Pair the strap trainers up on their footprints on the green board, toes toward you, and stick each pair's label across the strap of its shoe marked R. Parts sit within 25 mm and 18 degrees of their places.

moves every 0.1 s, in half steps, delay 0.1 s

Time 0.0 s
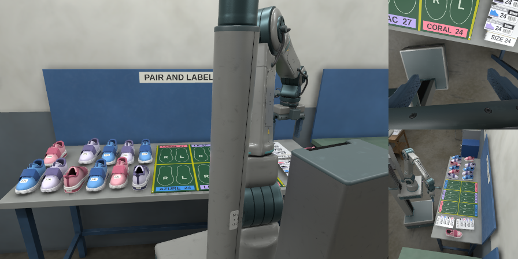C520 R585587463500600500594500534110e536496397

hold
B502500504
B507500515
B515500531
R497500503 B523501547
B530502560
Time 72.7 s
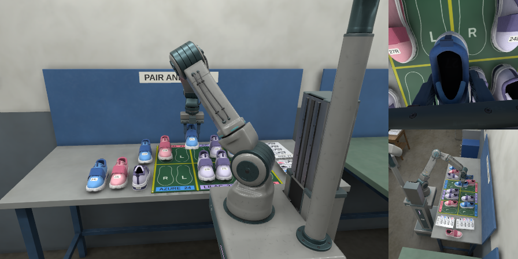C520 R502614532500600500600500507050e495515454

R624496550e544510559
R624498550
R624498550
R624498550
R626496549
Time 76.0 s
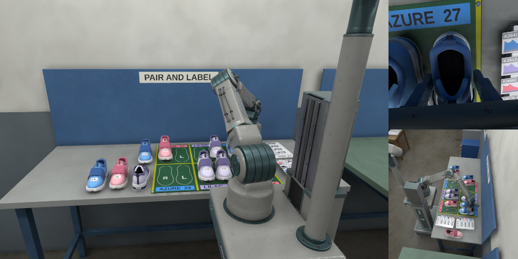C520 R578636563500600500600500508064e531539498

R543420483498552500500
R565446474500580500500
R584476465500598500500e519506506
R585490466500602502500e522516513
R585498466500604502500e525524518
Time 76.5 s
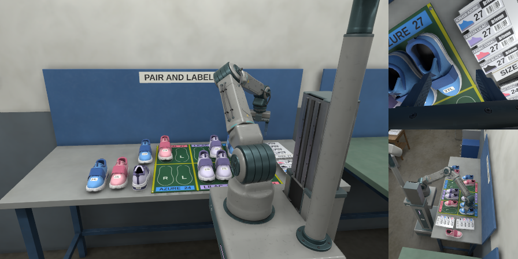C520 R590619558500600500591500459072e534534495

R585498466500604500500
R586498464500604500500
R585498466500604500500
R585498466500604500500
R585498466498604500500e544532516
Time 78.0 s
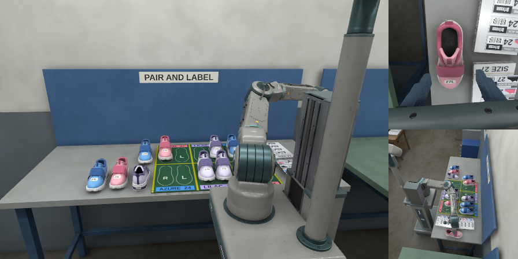C520 R650618534500600500401500484072e568553502

hold
hold
R500518492500500498500
R502540484500502498500
R502562484
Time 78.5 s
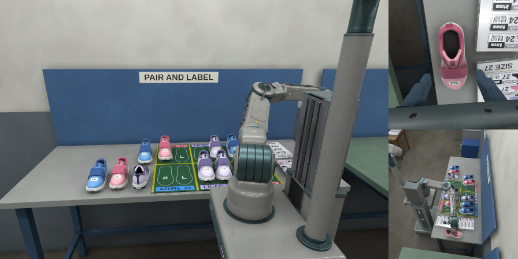C520 R651618533500600500401500488072e568554502

R503572488
R501580494
R500576498e502538511
R500562500e502534509
R500544500502500500466e501526506
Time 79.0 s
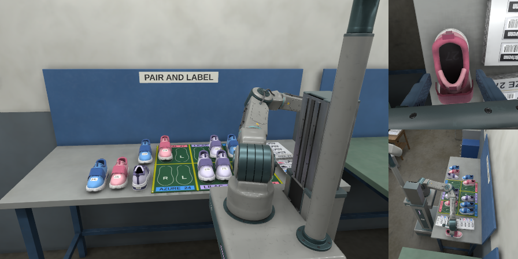C520 R652636531501600500401500489072e568561505

R500524500
R500512500
R500510500
R500508500
hold
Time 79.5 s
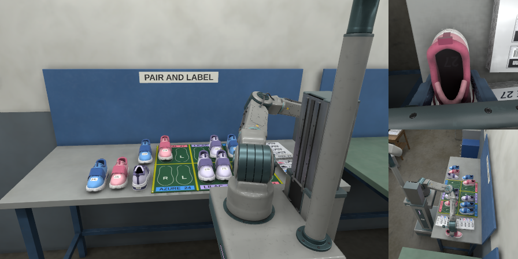C520 R652642531500600501401500489054e568564505

R500502500
R500474500
R500440500
R500398500
R498380498e495448485
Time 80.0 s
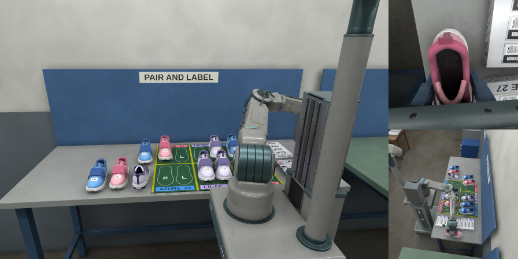C520 R652635531500600501401500489052e568561505

R498392498e497456485
R498424500e501468488
R500460500
hold
hold
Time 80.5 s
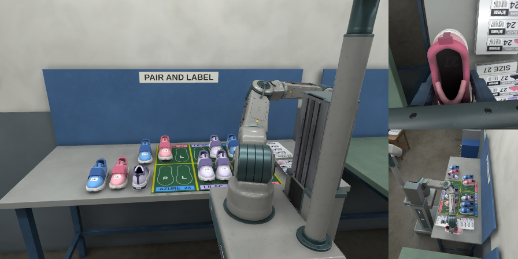C520 R652615531500600500401500489052e568552501

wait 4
R500500502
hold
R500500500
hold
hold
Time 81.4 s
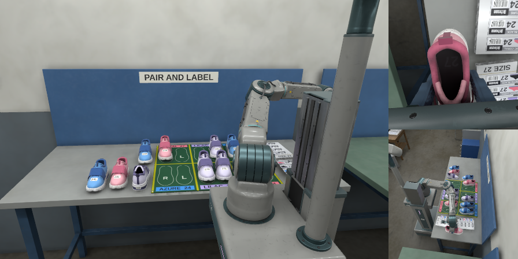C520 R651615531500600500401500489052e568552501

R469498503500484500500
R436498510500464500500
R396498518500442500500
R377498518498430500500e390464498
R365498519498424500500e381462490
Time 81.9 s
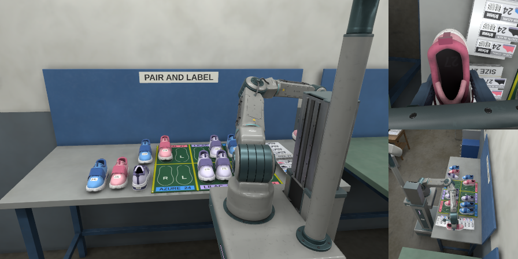C520 R640615533500600501405500468052e558547502

R362498521500422500500e387462481
R362498521500422500500
R363498519500422500500
R363498519498420500500
R362498521498420500500
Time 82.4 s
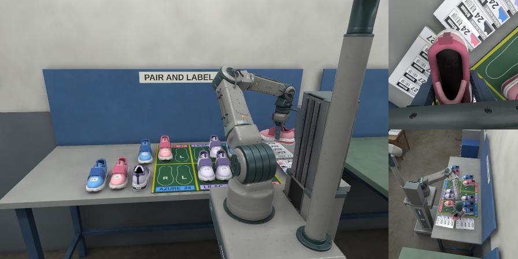C520 R606615538501600501447501415052e530537496

R362498521500422500500e422468454
R360498520500422502500e429472451
R363498519500422502500e437476451
R364496521500422500500
R362496521500422500500
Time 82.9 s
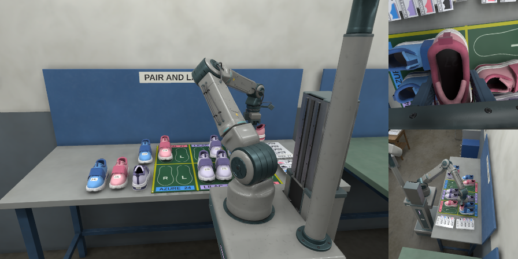C520 R571615542501600500514500401052e511529483

R362498521500422500500
R362498521500422502500
R362498521500422502500e464494469
R362496521500422502500
R362498521500422500500
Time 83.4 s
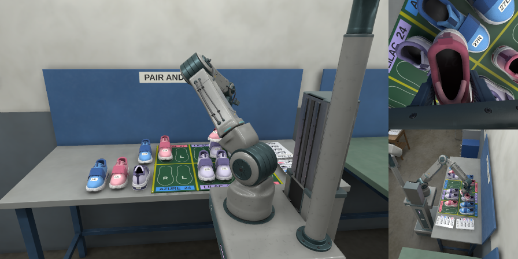C520 R536614548500600500574500432052e500525473

R364498521500422500500
R364498521500424500500
R362498521500430502500e470522495
R369504520502442502500
R392532515502464502500
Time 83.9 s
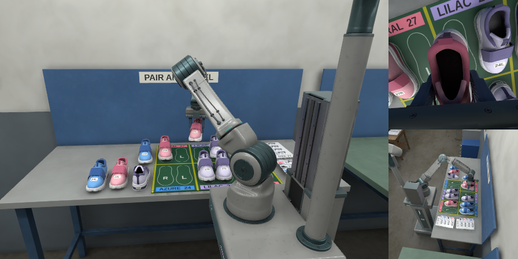C520 R502614553501600499600499492052e493527469

R424564510
R464590506
R489598504500502500500
R502588500
R500570498
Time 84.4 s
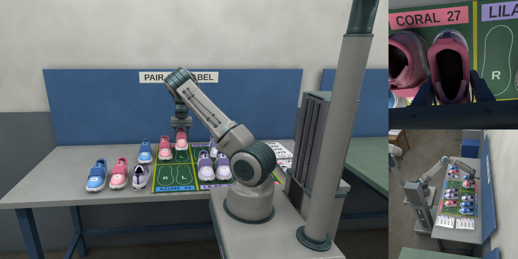C520 R485630555500600500600500509052e487538473

R500548498
R500532498500500500512
R502514500
hold
hold
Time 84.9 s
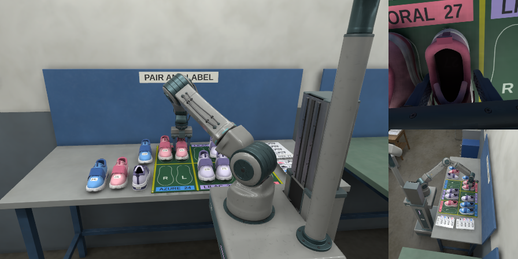C520 R485642555500600499600500508064e485543476

R500498500
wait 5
R500500498
hold
hold
hold
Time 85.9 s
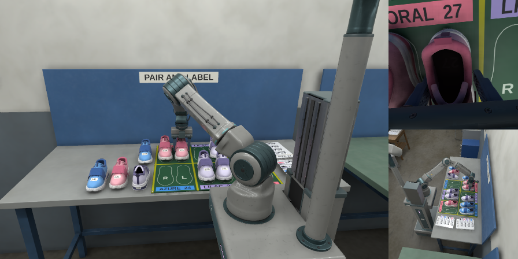C520 R485642555500600499600500508064e485543476

R500476500e496492491
R500448500
R496422499
R491412496500500500508
R467416491500498500500
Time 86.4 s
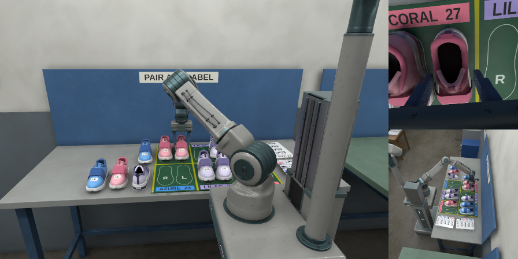C520 R485631555500600500600500508064e486539474

R440430483
R409458476500496500500
R390482471
R380494469500496500500e459526474
R379496471500496500500
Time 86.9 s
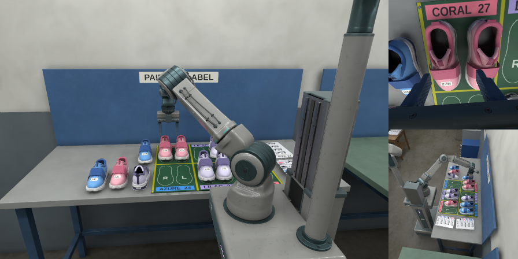C520 R465619550500600500599500510072e483535467

R386494470500496500500
R393496472500496500500
R416496479
R444498485
R473498494
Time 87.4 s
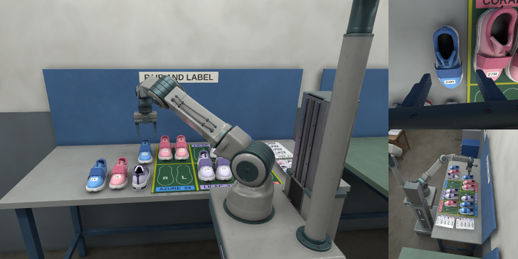C520 R439618543501600500599499513072e474543463

hold
hold
hold
hold
R500518510
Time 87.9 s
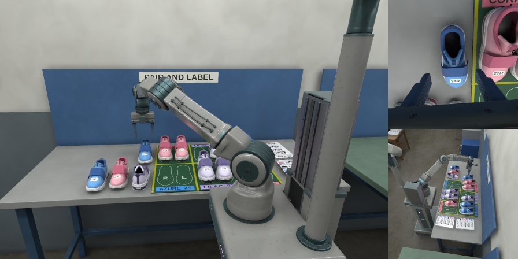C520 R437618543500600500599500513072e474544463

R502538521502502500500
R502562521
R501572515500502500500
R500578508e487544511
R499576504
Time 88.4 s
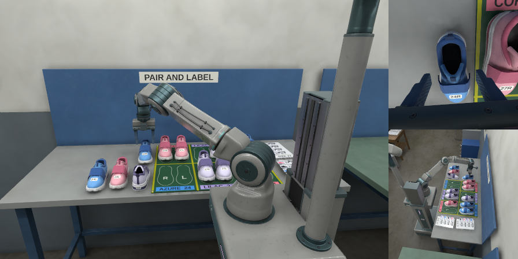C520 R437630546500600500599500512072e473550467

R498562500
R500544498502500500466
R502526500
R500514500
R500508500
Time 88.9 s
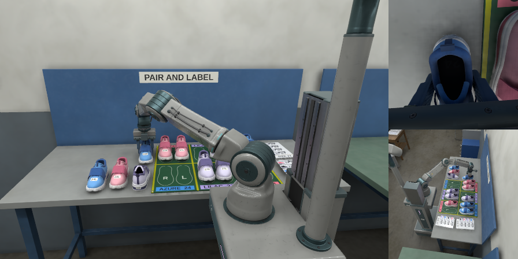C520 R437642547500600501599500512055e470557468

hold
hold
R500500500
R500474500
R500438500
R500396498
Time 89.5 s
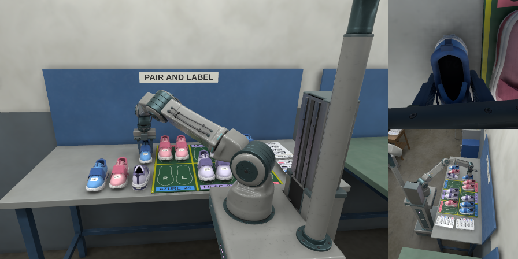C520 R437641547500600501599500512050e471556468

R500380498
R502394498498500500500
R502424500
R502462500
R500486500
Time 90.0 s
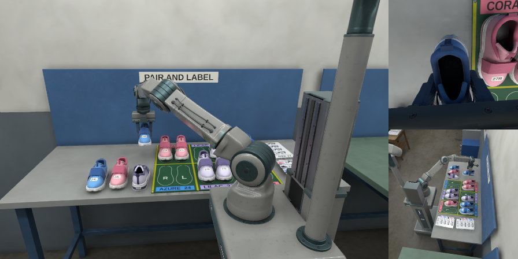C520 R438617546500600500599500512050e475546467

hold
hold
R516498475e493474468
R533498446500502500500e494444437
R552494413e500416406
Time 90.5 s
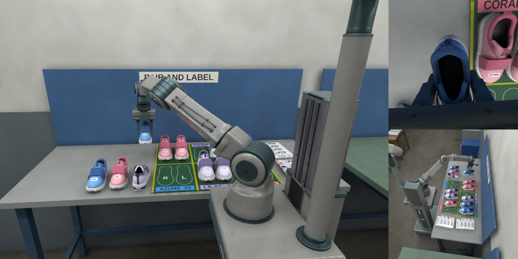C520 R439615544500600500599500512050e475544465

R566496396500502500500e512408398
R575498385500504500500e523408397
R576496382e536416403
R576498382498502500500e545422410
R572504387498502500500
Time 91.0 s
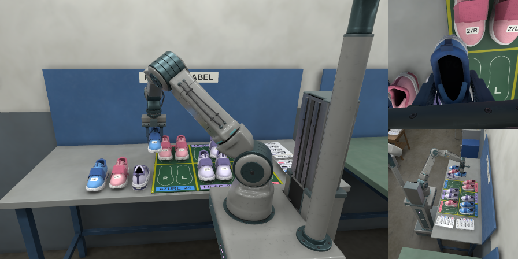C520 R456614517499600501600501509050e479522441

R556532412
R538566441
R516594473498500498500
R506600491
R500586500
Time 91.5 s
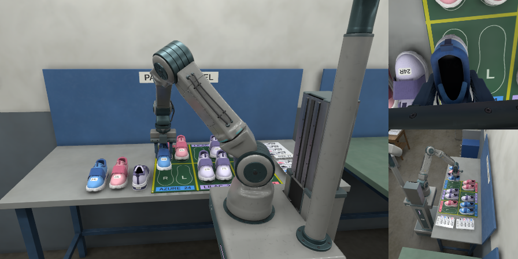C520 R467628501500600500600500508050e484515431

R500566502
R500544502
R500530500500500500514
R500514500
hold
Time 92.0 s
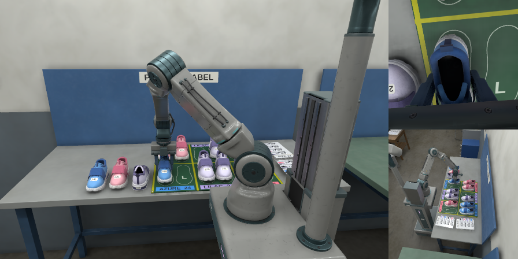C520 R467641501500600500600500508064e478521437

R500500502
hold
hold
hold
hold
R500472500
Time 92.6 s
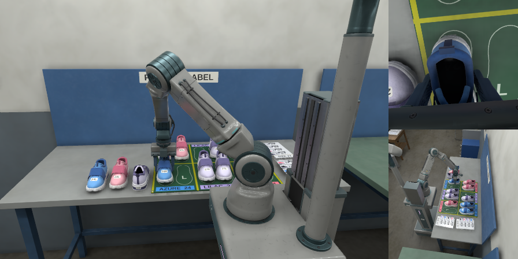C520 R467642501500600500600500508064e478522437

R500442500e518474473
R497414497e527464461
R485408493500500500508e528464459
R452418487e515478458
R417440477e492498461
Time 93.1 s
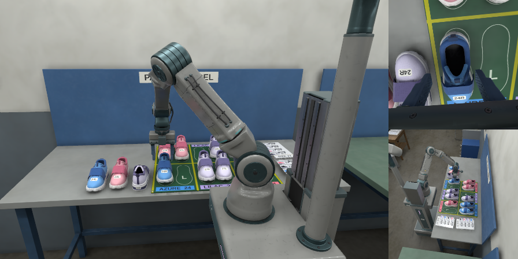C520 R465625500500600500600500508072e483516431

R386468468500502500500e471520465
R372486465e457534472
R369496465500502500500e454544477
R369496465e452548483
R369496465500502500500e453552490
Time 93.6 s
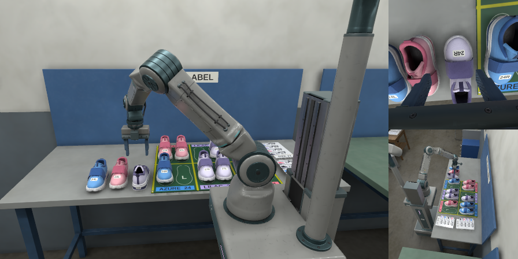C520 R435619492500600501600500507072e476520423

R369496465e454556496
R371496465e454560502
R378496469500502502500e457562507
R405496475
R436500484
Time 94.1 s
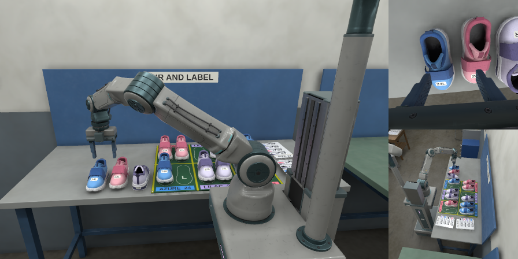C520 R404618483500600500600500505072e465535422

R469498493
R488498499
hold
R500500500
hold
R501510506
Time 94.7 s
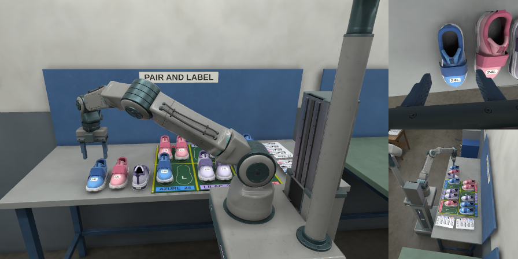C520 R397617482500600500600500505072e462540423

R498526518500498500500
R497548524
R495566521500496500500
R499576512
R499580506
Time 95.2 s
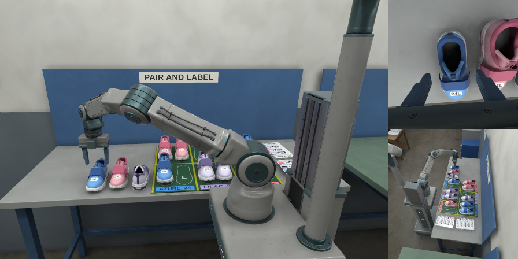C520 R397628486500600500600500507072e460545427

R500572500
R500556500
R500534500500500500466
R500520500
R500508500
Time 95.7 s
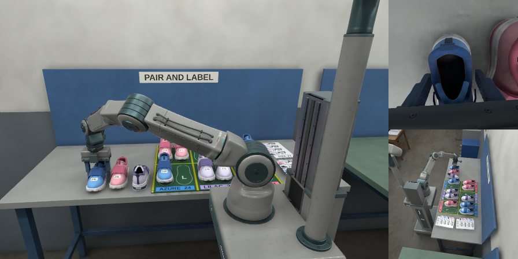C520 R397642486500600500600500507058e457552428

hold
hold
hold
R500486500
R500454500e506482491
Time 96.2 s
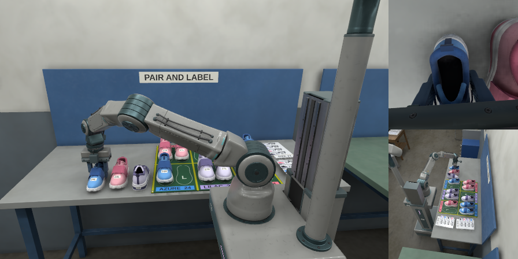C520 R397642486500600500600500508050e456552428

R500414500e512466490
R500384498e520452492
R502384500e523452499
R502408500
R502444500
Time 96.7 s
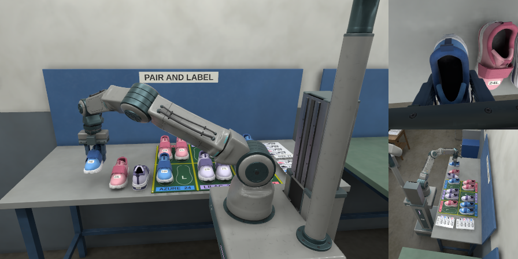C520 R397620486500600500600500508050e460544427

R500476500
hold
R500500500
hold
R504500501
R528500504
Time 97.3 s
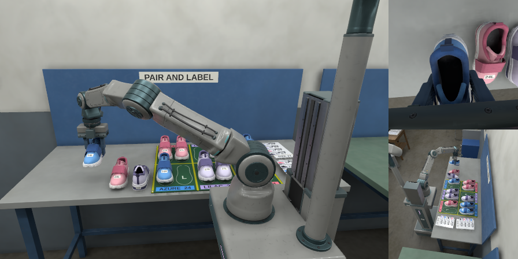C520 R397615486500600500600500507050e462541427

R559498511
R597496517
R620496521e544434477
R633498521e549434482
R634498522e551438491
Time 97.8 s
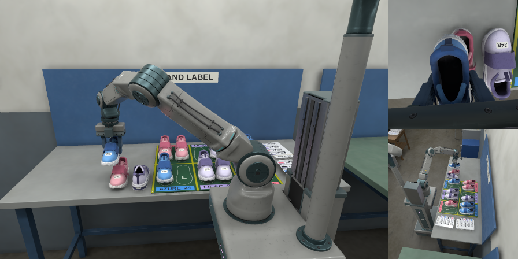C520 R417615490499600500600501508050e468530424

R634498524e551440499
R634498524e552446503
R634498524e554450508
R634498522e555454512
R634496524500498500500e556458517
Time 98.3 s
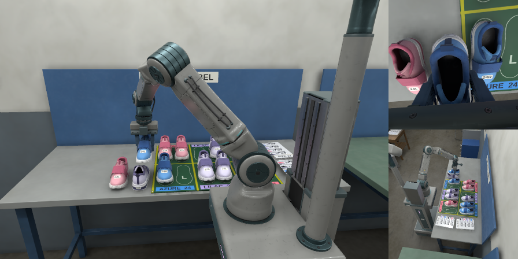C520 R451614496500600500600500508050e482516423

R632498523
R634498524
R628506522
R598534518
R563568512
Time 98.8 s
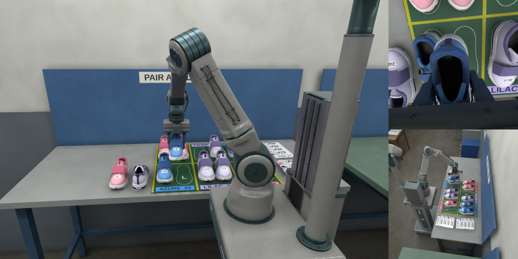C520 R484615502499600500600501508050e496506429

R527594506
R508598502
R500584500
R498564500
R500544500
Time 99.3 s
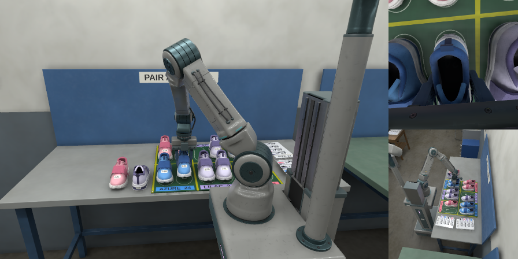C520 R490637503500600500600500509050e490513441

R500530500500500500514
R500514500
hold
hold
hold
R500500500
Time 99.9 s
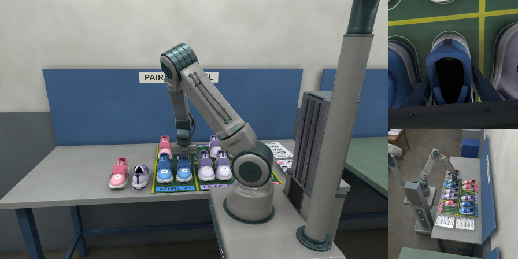C520 R490642503500600500600500508064e488516445

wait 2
R500472500e502488480
R498442500
R495414497
R485408495500500500508
R451420489
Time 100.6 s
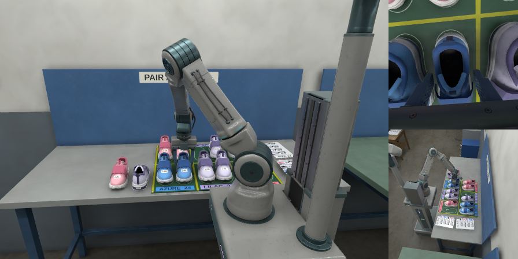C520 R489632502500600500600500508064e490512439

R415442479
R385468474500502498500
R371486471e451528460
R367496470e444538467
R365498470e447540472
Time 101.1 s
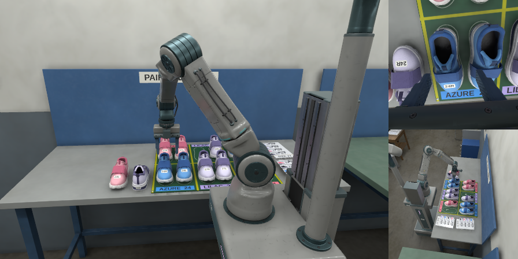C520 R468619498500600501600500507072e488511427

R367496470500502502500e449542479
R369496471
R371496471500502502500
R379496473
R404498481500502500500
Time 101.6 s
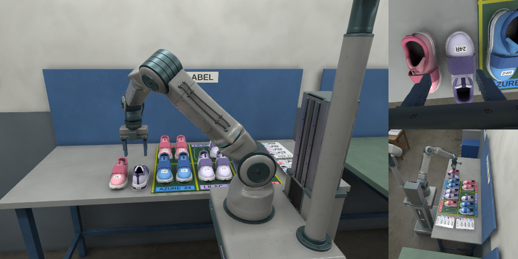C520 R434618490500600500600500506072e475521421

R433498487
R466500495
hold
R500500500
hold
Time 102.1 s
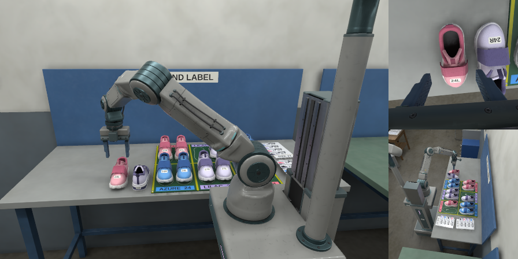C520 R419618487500600500600500505072e470528421

hold
R501516513
R501536523500498500500
R501560525
R498572516e476536517
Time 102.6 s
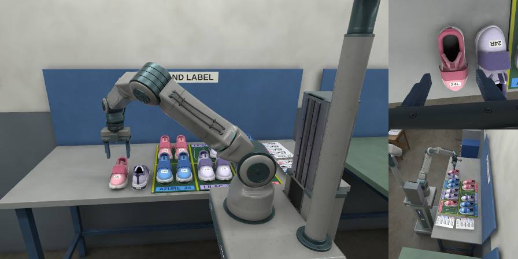C520 R420621489500600500600500506072e469530423

R500578508e475540511
R500576502500500502500e477538509
R500562500
R500544500500500500466
R500526500
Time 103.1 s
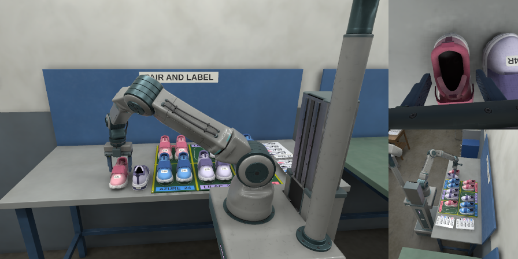C520 R419639491500600500600500506072e463539426

R500514500
hold
hold
R498512500500500502500
R500506500
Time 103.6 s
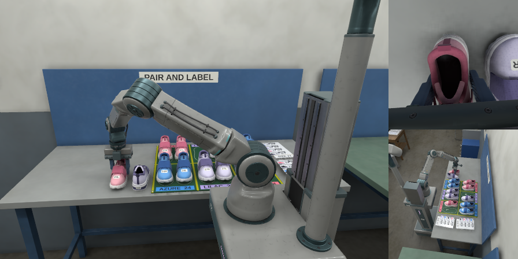C520 R419641491501600500600499506052e462540426

R500478500
R500442498
R500398498
R502380498
R500394502
